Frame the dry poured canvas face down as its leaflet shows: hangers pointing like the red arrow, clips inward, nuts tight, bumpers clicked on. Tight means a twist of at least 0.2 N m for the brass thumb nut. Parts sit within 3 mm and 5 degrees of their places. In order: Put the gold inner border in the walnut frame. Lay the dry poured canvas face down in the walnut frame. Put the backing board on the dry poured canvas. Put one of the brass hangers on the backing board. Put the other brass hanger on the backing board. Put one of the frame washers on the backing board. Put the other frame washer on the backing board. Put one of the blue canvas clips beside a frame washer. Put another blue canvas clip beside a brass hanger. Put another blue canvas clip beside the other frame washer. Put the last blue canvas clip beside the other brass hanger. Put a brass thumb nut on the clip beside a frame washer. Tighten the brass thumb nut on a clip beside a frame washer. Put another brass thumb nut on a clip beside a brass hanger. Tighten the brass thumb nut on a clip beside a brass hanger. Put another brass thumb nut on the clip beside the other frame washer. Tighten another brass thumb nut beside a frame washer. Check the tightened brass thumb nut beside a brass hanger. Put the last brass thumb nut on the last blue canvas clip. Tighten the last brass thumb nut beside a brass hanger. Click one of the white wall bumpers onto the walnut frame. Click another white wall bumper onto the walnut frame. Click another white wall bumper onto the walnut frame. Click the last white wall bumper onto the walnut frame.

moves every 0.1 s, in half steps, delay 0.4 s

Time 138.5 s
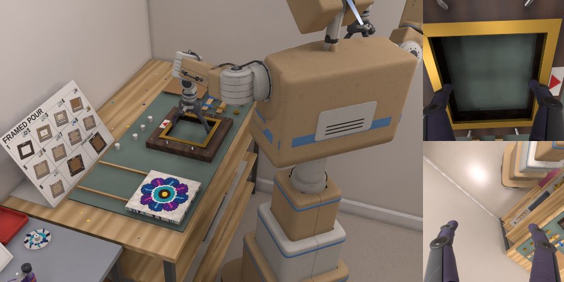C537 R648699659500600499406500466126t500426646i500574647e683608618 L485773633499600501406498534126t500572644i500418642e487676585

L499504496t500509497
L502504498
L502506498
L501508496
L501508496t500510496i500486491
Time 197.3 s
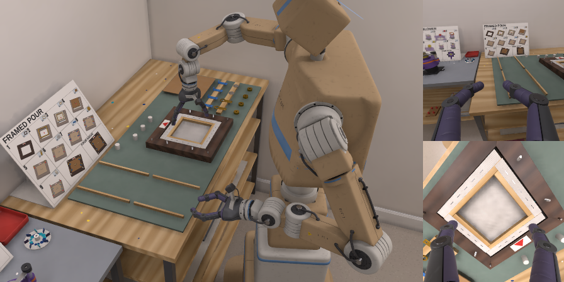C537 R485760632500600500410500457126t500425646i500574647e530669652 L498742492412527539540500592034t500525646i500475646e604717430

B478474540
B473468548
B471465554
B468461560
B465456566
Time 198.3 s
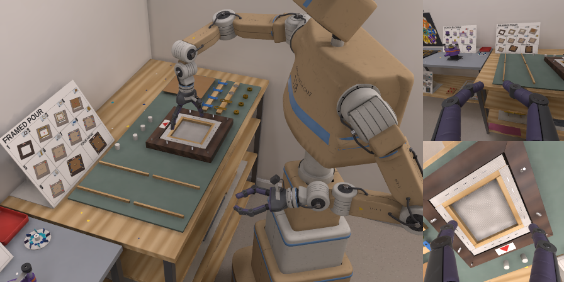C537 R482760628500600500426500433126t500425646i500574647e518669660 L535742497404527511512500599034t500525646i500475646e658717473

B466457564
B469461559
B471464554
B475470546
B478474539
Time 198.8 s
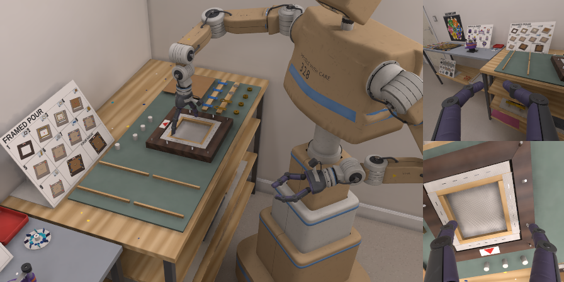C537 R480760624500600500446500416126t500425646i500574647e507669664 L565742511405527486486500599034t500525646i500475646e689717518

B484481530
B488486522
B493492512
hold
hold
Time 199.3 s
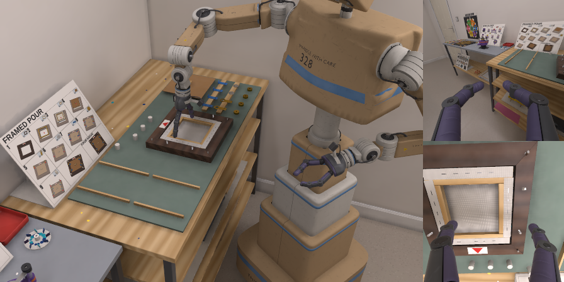C537 R480760621500600500460500408126t500425646i500574647e501669664 L581742524408527471470500595034t500525646i500475646e702717546

hold
hold
hold
R502498530500488500500t500512500i500488500
R503500563500476500500 L502498500
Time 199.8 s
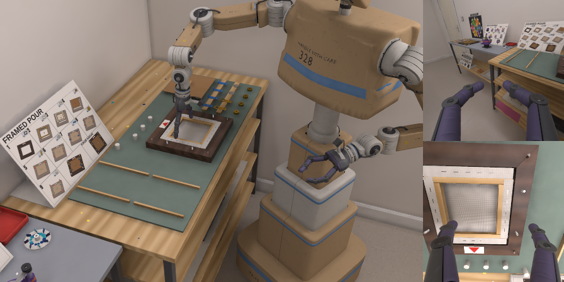C537 R479760620500600500464500407126t500425646i500574647e499669664 L585743527410527467466500594034t500525646i500475646e705717555

R504502597500462500500t500511500i500489500
R503504622500452500500t500507499i500490499
R505506632500450500500t500506500i500489500
R504506630500450498500t500506500i500489500
R504504628502450498500t500506500i500488499
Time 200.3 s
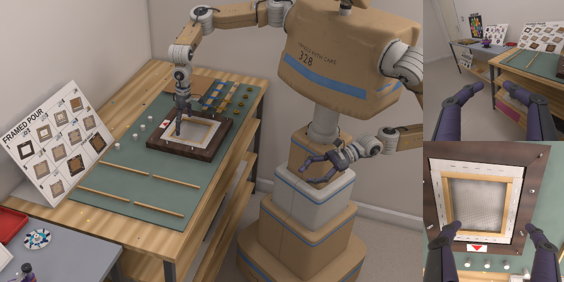C537 R480760626500600500472500404113t500435647i500564647e499669671 L585743527409527467466500594034t500525646i500475646e705717555

R504504628502450500500t500507500i500488496
R504504628500448500500t500508500i500488491
R504504630500448500500t500508500i500487485
R503504626502450500500t500508497i500489488
R502504630502448502500t500508494i500490493
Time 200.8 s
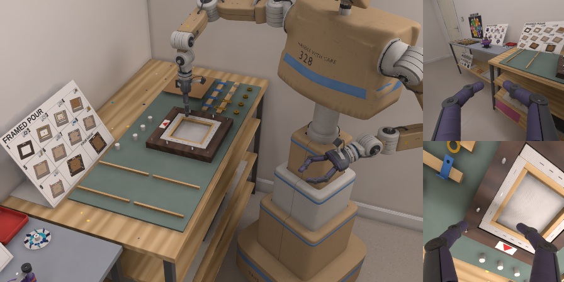C537 R480762660500600499517499402087t500445646i500549647e506666698 L585742527409527467466500594034t500525646i500475646e705717555

R504504630500448502500t500508491i500490498
R504504628500448500500t500512487i500494499
R504506628500448500500t500511490i500495500
R503508626500450502500t500508494i500498500
R503512602502458502500t500505498
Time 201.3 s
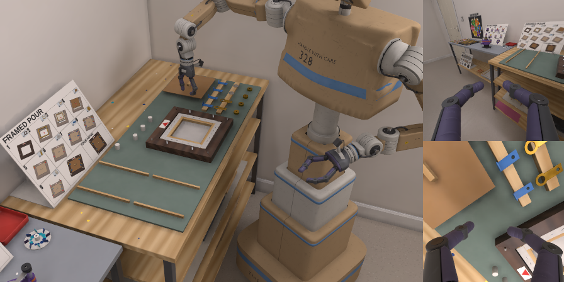C537 R480765698500600500564500423052t500459642i500528631e521662718 L585742527409527467466500594034t500525646i500475646e705717555

R503516575502468502500t500505499
R502518540502478502500t500505500
R502518520500486502500t500504500
R501512506t500502500
R502504502
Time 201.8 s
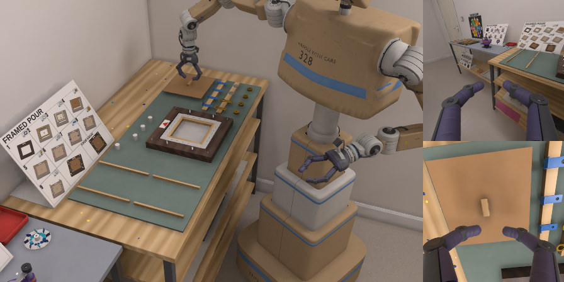C537 R481768729501600499590499457033t500473630i500522631e523663719 L585742527409527467466500594034t500525646i500475646e705717555

R502500500
hold
hold
hold
hold
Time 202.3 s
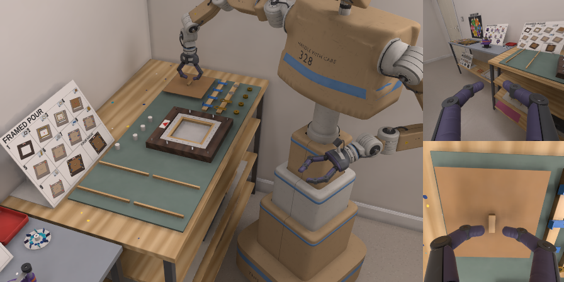C537 R481772734500600499594500465028t500478630i500522631e521664718 L585742527409527467466500594034t500525646i500475646e705717555

hold
R502496498
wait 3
R502498498
R502502498
R502506500
R502508500502498500500
R502508500
R502508500
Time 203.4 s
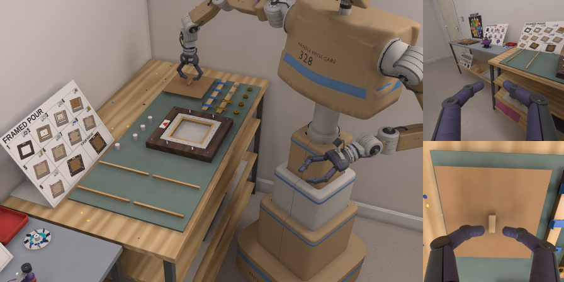C537 R481772733500600499594500465028t500478630i500522631e521665718 L585742527409527467466500594034t500525646i500475646e705717555

R500508500
R500508498
R502508500
R502508498
R502508500
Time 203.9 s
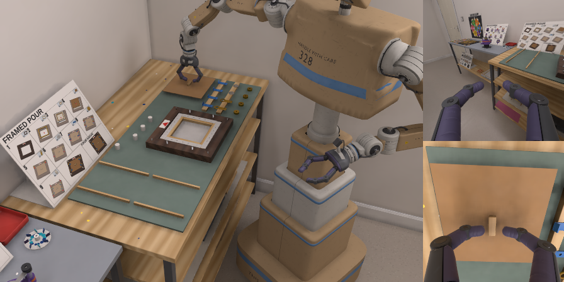C537 R481775733500600500594500466028t500478630i500522631e520666716 L585742527409527467466500594034t500525646i500475646e705717555

R502508500
R502506500
R504508499
R502496500
hold
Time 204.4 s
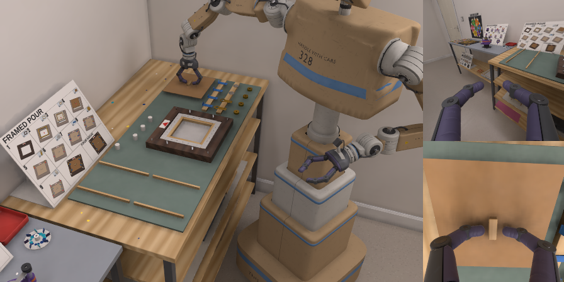C537 R480779733500600500594500466028t500478630i500522631e518669714 L585742527409527467466500594034t500525646i500475646e705717555

hold
hold
hold
hold
Rt500504500i500495500
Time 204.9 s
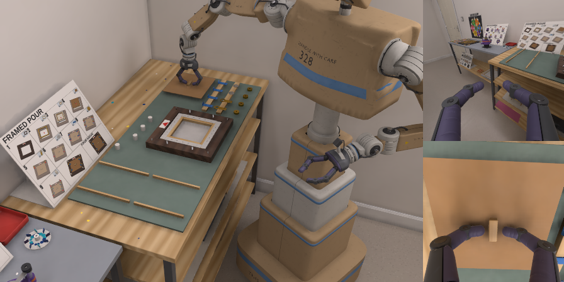C537 R480779733500600500594500466028t500477630i500522631e518669714 L585742527409527467466500594034t500525646i500475646e705717555

hold
Rt500504500i500495500
Rt500503500i500495500
Ri500495500
Rt500503500i500495500
Rt500503500i500495500
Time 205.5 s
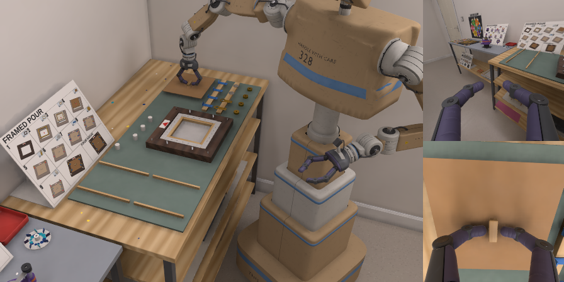C537 R480779733500600500594500466020t500481630i500518631e518669714 L585742527409527467466500594034t500525646i500475646e705717555

Rt500504500i500499500
Rt500499499i500499499
Rt500505496i500490494
Rt500511493i500481488
Rt500515490i500477483
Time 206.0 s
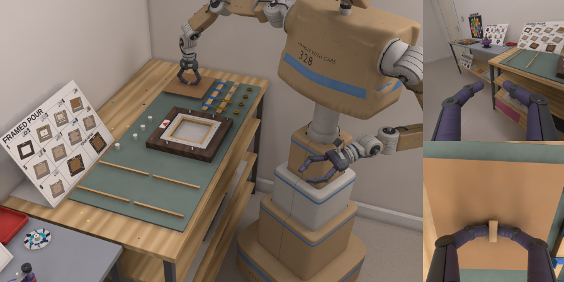C537 R480779733500600500594500466011t500485630i500513631e518669714 L585742527409527467466500594034t500525646i500475646e705717555

R504490499t500514491i500478485
R504468497t500515491i500477484
R504446489
R505438454
R509446414
R510466392
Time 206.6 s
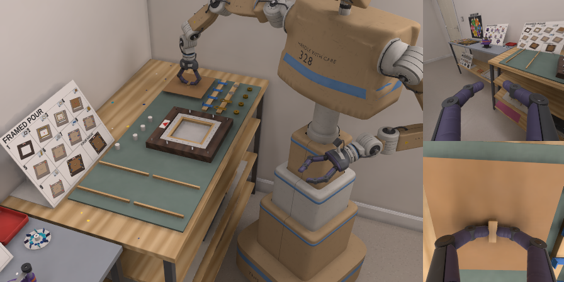C537 R480778733500600500594500466008t500486629i500511630e519667715 L585742527409527467466500594034t500525646i500475646e705717555

R510484381
R510494378
R510496380
R511496377
R512496379
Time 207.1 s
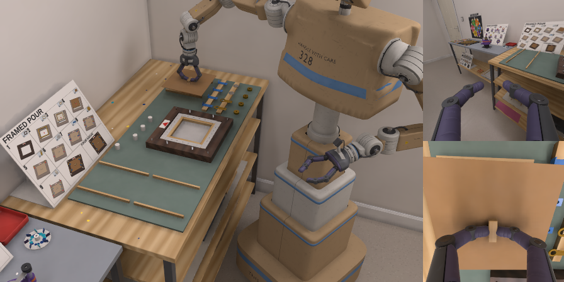C537 R482767715500600501594501466008t500486629i500511630e523661720 L585742527409527467466500594034t500525646i500475646e705717555

R510496380
R510498381
R510496381e455518432
R512496379e456514423
R512496379
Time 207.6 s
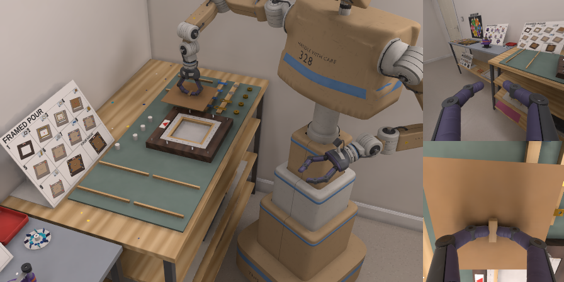C537 R484767682500600501594500466008t500486629i500511630e514665710 L585742527410527467466500594034t500525646i500475646e705717555

R511498385
R510500402
R508504431
R506506452
R505506473
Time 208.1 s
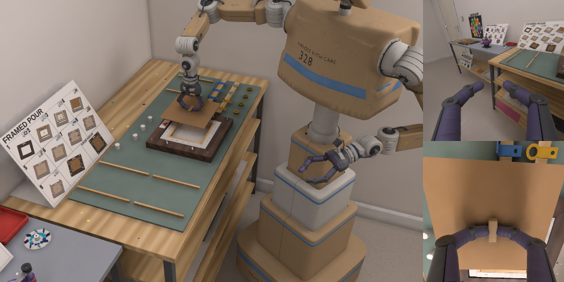C537 R486767650500600500594500466008t500486629i500511630e503670689 L585742527410527467466500594034t500525646i500475646e705717555

R503504487
R503502495498500502500
hold
hold
R502496500
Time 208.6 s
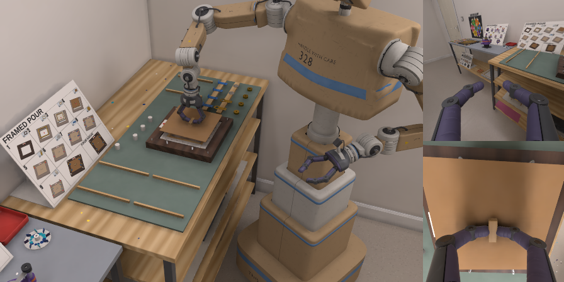C537 R487769636501600501594500466008t500486629i500511630e501673679 L585742527410527467466500594034t500525646i500475646e705717555

hold
hold
R501500496500500498500
R499502494
R498504492499500496500
R500504492
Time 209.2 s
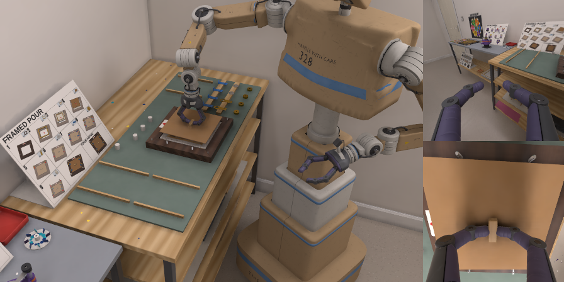C537 R487770635500600500594500466008t500486629i500511630e501673679 L585742527409527467466500594034t500525646i500475646e705717555

R500504492500500498500
R501504496500500498500
R502506498
R502508500
R502508502
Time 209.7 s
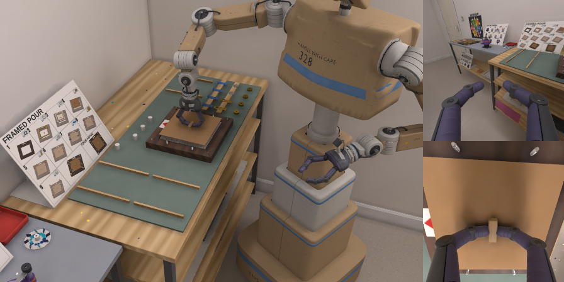C537 R486772633503600499594497466008t500486629i500511630e500675676 L585742527409527467466500594034t500525646i500475646e705717555

R502506502
R502506500
R502504500
hold
R502496500
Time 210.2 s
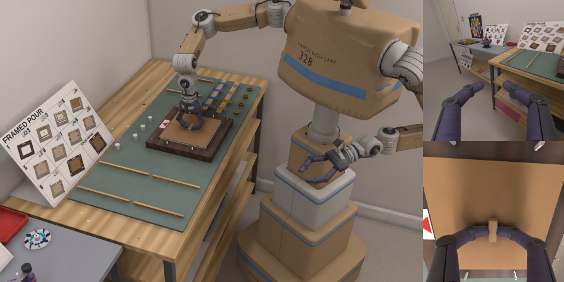C537 R486774633503600499594497466008t500486629i500511630e501676675 L585742527409527467466500594034t500525646i500475646e705717555

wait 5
Rt500511493i500481487
Rt500504498i500493497
Rt500499500i500501500
Rt500497500i500503500
Rt500496500i500504500
hold
Rt500499500i500503500
hold
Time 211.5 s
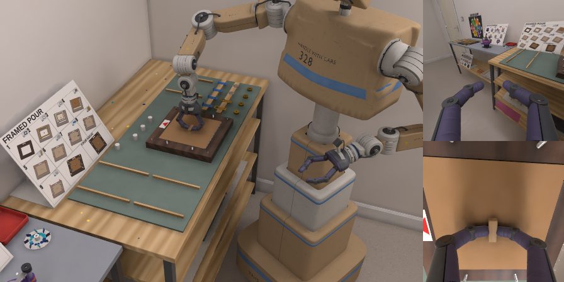C537 R486775632503600499594497466009t500485630i500512631e501676675 L585742527409527467466500594034t500525646i500475646e705717555

R502496502i500503500
R502492502i500502500
R502488500t500499500i500502500
R502476500
R505466503502502500500t500496501i500504500
R513464514502514500500
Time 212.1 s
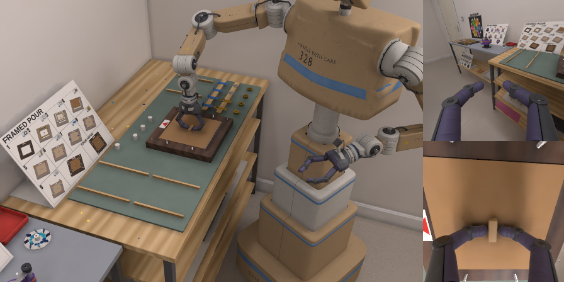C537 R486775633503600499594497466018t500482630i500517631e501676675 L585742527409527467466500594034t500525646i500475646e705717555

R525466532500530500500
R545476558500554500500
R559486580500574502500
R565494589500582502500
R568496590500582500500
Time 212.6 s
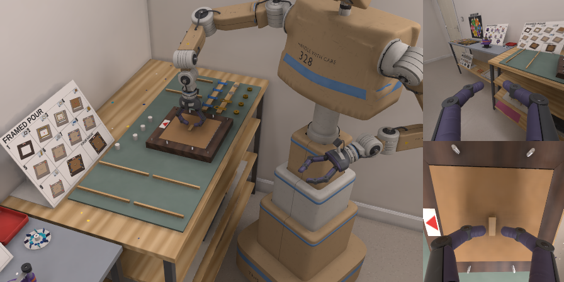C537 R487769634503600500592497462025t500479630i500521631e500674678 L585743527409527467466500594034t500525646i500475646e705717555

R568498590502582500500
R567498586502582500500
R567500588502582500500
R564504585500578500500
R553514571500566500500
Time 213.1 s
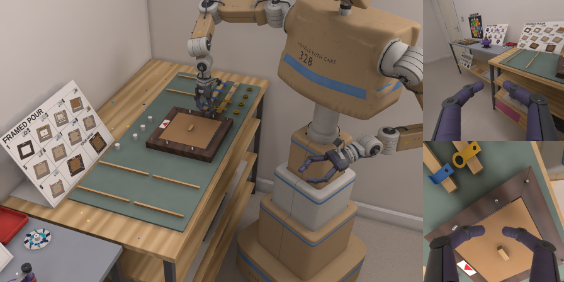C537 R502766654501600499551498414027t500478630i500522631e508670701 L585742527409527467466500594034t500525646i500475646e705717555

R539520549500552500500
R520520527500532500500
R508518511500518500500
R505512503500508500500
R502504500
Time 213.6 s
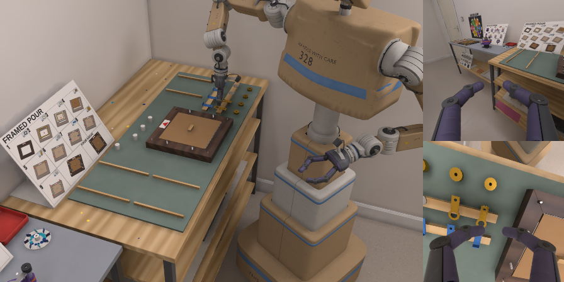C537 R518768676500600500482500402027t500478630i500522631e521663718 L585742527409527467466500594034t500525646i500475646e705717555

hold
R504498497
hold
hold
R502506500
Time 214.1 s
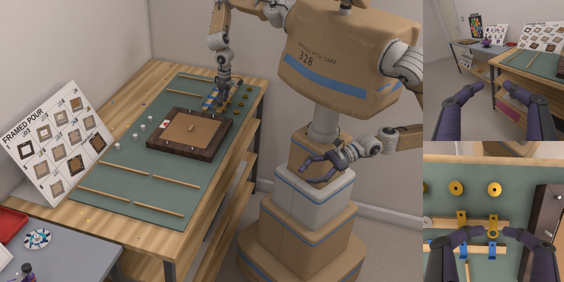C537 R521772680500600500465500406027t500478630i500522631e522663719 L585742527409527467466500594034t500525646i500475646e705717555

R502516500
R504526499500500498500
R504530497
R502524498
R502512500
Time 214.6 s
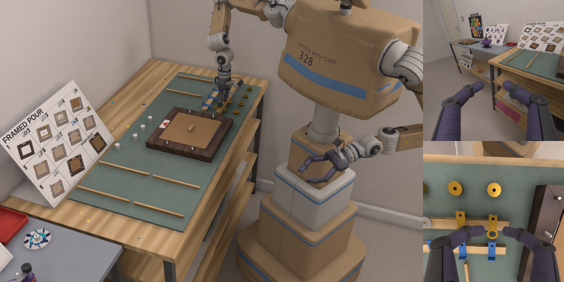C537 R521773680500600500465500406027t500478630i500522631e522664718 L585742527409527467466500594034t500525646i500475646e705717555

hold
hold
Rt500507500i500495500
hold
Ri500495500
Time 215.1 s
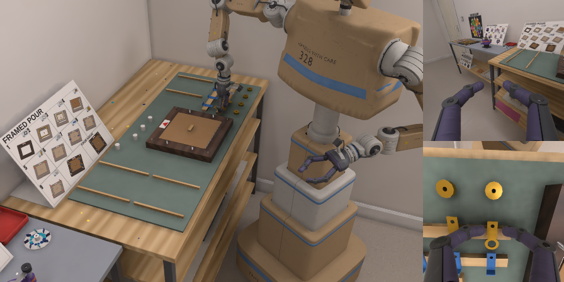C537 R521780679501600500465500406027t500478630i500522630e519667716 L585742527409527467466500594034t500525646i500475646e705717555

Ri500495500
Rt500501500i500495500
Rt500502500i500495500
Rt500503500i500495500
Rt500501499i500496498
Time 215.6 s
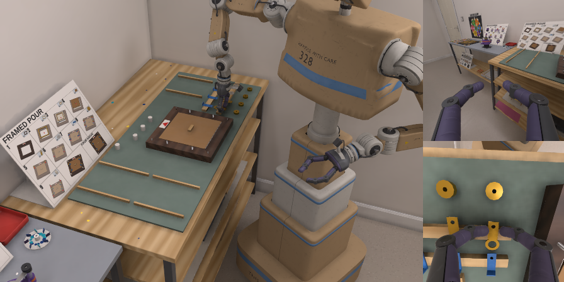C537 R521780679501600500465500406015t500485630i500516630e519667716 L585742527409527467466500594034t500525646i500475646e705717555

R502500500t500506496i500489494
Rt500510492i500482488
R502494500t500512492i500481488
R500474498t500513492i500480487
R491450496
R461440488
R430444478
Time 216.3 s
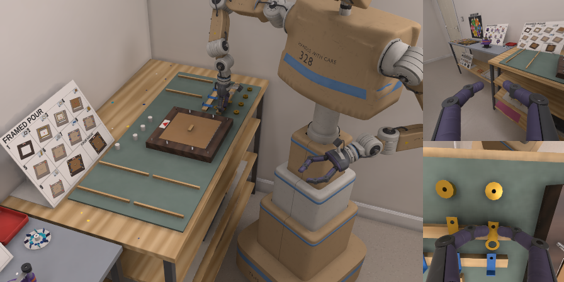C537 R521780679501600500465500406012t500485630i500514631e519667716 L585742527409527467466500594034t500525646i500475646e705717555

R406462470502500500500
R395482466
R393494467
R397498466e458518445
R417502472
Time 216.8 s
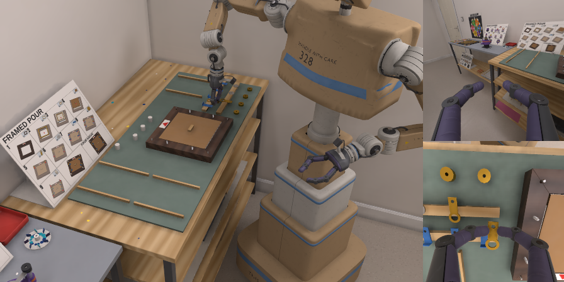C537 R510768676500600499465500406012t500485630i500513630e521663717 L585742527409527467466500594034t500525646i500475646e705717555

R434502479
R461504488
R476506493
R489504496
R498502498
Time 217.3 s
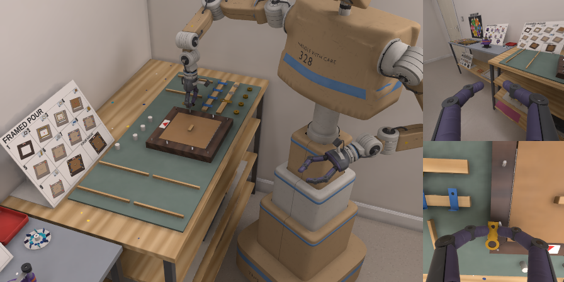C537 R484768668502600500465500406012t500485630i500513630e511668705 L585743527410527467466500594034t500525646i500475646e705717555

R502500500
hold
hold
R502496502
hold
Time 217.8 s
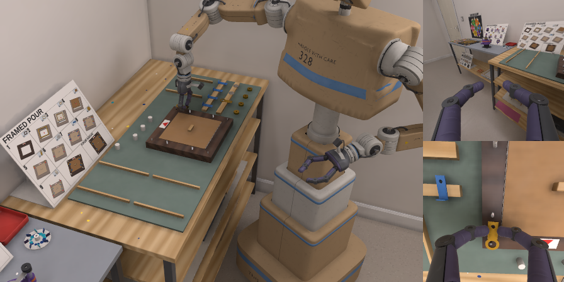C537 R479770667501600500466500406012t500485630i500513630e508670700 L585742527409527467466500594034t500525646i500475646e705717555

R506498499
R512500498
R516500497
R514500497
R514500497
R514500497
hold
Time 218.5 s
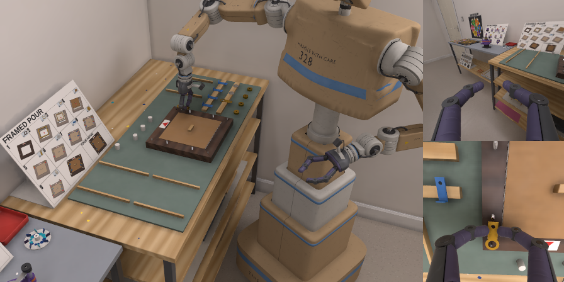C537 R480770667501600500465501406012t500485630i500513630e508671701 L585742527409527467466500594034t500525646i500475646e705717555

R506500499
R502502500
hold
R502500500
R504500499
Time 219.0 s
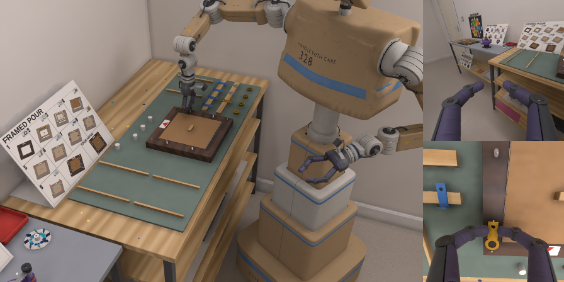C537 R482771666501600500465500406012t500485630i500513630e509671701 L585742527409527467466500594034t500525646i500475646e705717555

R504504499
R502506500
R502508502
R502508502
R502506500
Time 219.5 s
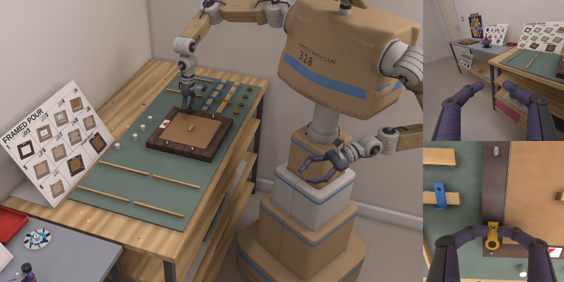C537 R482772666501600500465500406012t500485630i500513630e509671701 L585742527409527467466500594034t500525646i500475646e705717555

R502504500500500502500
Ri500481488
hold
hold
Rt500510494i500486492
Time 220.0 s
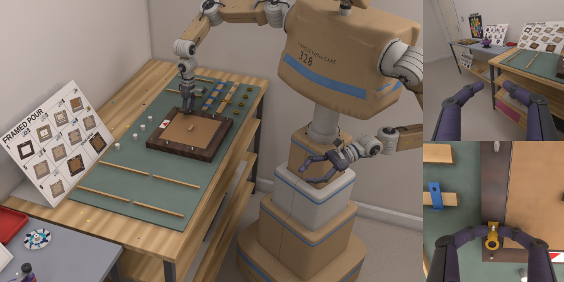C537 R482775666500600500466501406012t500485630i500513630e508673700 L585742527409527467466500594034t500525646i500475646e705717555

Rt500503498i500496498
Rt500499500i500501500
Rt500496500i500504500
Rt500494500i500505500
Rt500496500i500505500
Rt500498500
Ri500504501
